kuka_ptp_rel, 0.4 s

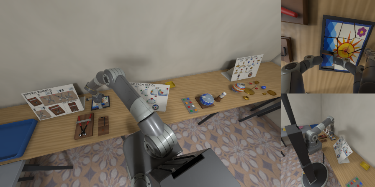R joints -12 67 22 71 -43 55 34, 663 285 42, 0 0 -100, 99 -12 0, 28, tips 0 -28 158, 30 114 166, 0 23 160, -30 112 166. Torso joints 861. Base. Head -25 53. Camera 8 125 922, 55 -26 -79, -42 -91 0

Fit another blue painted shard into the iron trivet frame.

PTP_REL {A1 0.05, A2 0.08, A3 -0.06, A4 0.13, A5 0.25, A6 -0.50, A7 0.79}
GRIP(13.2)
SET_index({index_x 0.0, index_y 4.4, index_z -4.0})
SET_ring({ring_x 0.0, ring_y 4.4, ring_z -3.0})
